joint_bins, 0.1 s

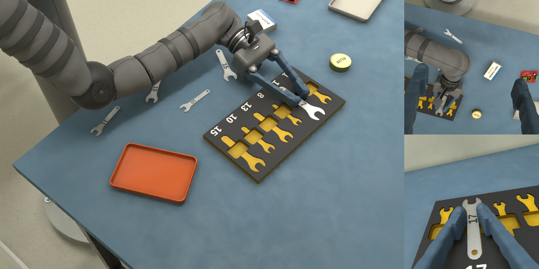R joints 29 1 -55 75 96 105 54, 648 -98 25, 81 -54 -25, -55 -83 0, 16. L joints 107 34 -88 116 -111 116 -158, 415 94 295, 0 0 -100, 39 92 0, 124. Camera 585 -723 722, -14 56 -81, 98 21 -2

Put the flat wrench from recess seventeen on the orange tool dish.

128 128 129 130 128 129 125 26 128 128 128 128 128 128 128 255
